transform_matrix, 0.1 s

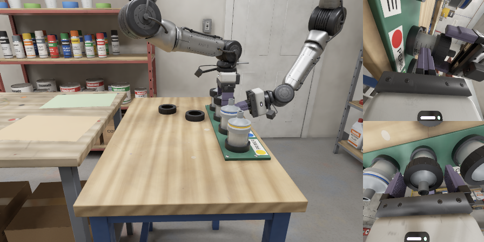R 10 -69 952, 0 0 -100, -100 1 0, 87. L 10 -21 915, 0 -97 -26, -1 -26 97, 0. Base. Camera 870 -251 1210, -93 2 -37, 2 100 0
right matrix: -0.013 -1.000 0.004 0.010 -1.000 0.013 -0.002 -0.069 0.002 -0.004 -1.000 0.952; gripper: 0.087
left matrix: 1.000 -0.005 -0.004 0.010 -0.005 -0.259 -0.966 -0.021 0.004 0.966 -0.259 0.915; gripper: 0.000
base: 0.000 0.000 0.000

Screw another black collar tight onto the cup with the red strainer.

right matrix: 0.309 -0.951 0.003 0.011 -0.951 -0.309 0.001 -0.069 0.000 -0.003 -1.000 0.953; gripper: 0.068
left matrix: 1.000 -0.005 -0.005 0.010 -0.006 -0.259 -0.966 -0.021 0.004 0.966 -0.259 0.915
